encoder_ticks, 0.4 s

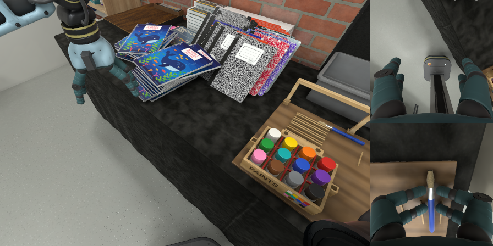R joints -47 65 55 65 -107 87 -79, 210 -728 4, 0 0 -100, -83 -56 0, 14, tips 19 -15 109, 19 15 109, -19 15 109, -19 -15 109. L joints 110 27 -94 82 -73 97 -34, 503 96 236, 0 0 -100, 0 -100 0, 112, tips 19 66 131, 19 -66 131, -19 -66 131, -19 66 131. Torso joints 575. Base. Camera 127 -19 529, 62 -13 -78, -21 -98 0
1514,2787,2677,2782,826,3043,1155,14,19,-15,109,19,15,109,-19,15,109,-19,-15,109,3303,2350,977,2986,1222,3155,1665,112,19,66,131,19,-66,131,-19,-66,131,-19,66,131,575,0,0,2048

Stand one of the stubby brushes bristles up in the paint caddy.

1522,2790,2657,2770,832,3030,1151,14,19,-15,110,19,15,109,-19,15,109,-19,-16,109,3303,2346,976,2982,1222,3155,1665,112,19,66,131,19,-66,131,-19,-66,131,-19,66,131,575,0,0,2048
